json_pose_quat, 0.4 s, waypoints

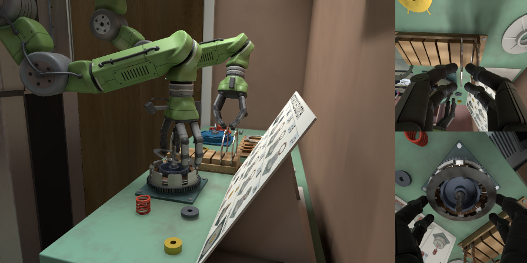R 431 -25 87, 0 -1 -100, -79 62 -1, 104, tips 18 -61 146, 18 60 146, -18 57 147, -18 -57 147. L 492 181 135, 1 -39 -92, 99 11 -4, 12, tips 18 14 147, 18 -13 147, -18 -14 146, -18 14 147. Base. Camera 727 -634 306, -37 90 -23, 92 39 2
{"right": {"position": [0.431, -0.025, 0.087], "rotation": [0.000, 0.437, -0.899, 0.006], "gripper": 0.104, "thumb": [0.018, -0.061, 0.146], "index": [0.018, 0.060, 0.146], "middle": [-0.018, 0.057, 0.147], "ring": [-0.018, -0.057, 0.147]}, "left": {"position": [0.492, 0.181, 0.135], "rotation": [0.135, 0.651, 0.733, -0.145], "gripper": 0.012, "thumb": [0.018, 0.014, 0.147], "index": [0.018, -0.013, 0.147], "middle": [-0.018, -0.014, 0.146], "ring": [-0.018, 0.014, 0.147]}, "base": [0.000, 0.000, 0.000]}

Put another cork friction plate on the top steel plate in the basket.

{"right": {"position": [0.431, -0.025, 0.085], "rotation": [-0.002, 0.437, -0.899, 0.006], "gripper": 0.101, "thumb": [0.018, -0.060, 0.147], "index": [0.018, 0.058, 0.147], "ring": [-0.018, -0.058, 0.147]}, "left": {"position": [0.493, 0.181, 0.135], "index": [0.018, -0.014, 0.147]}}
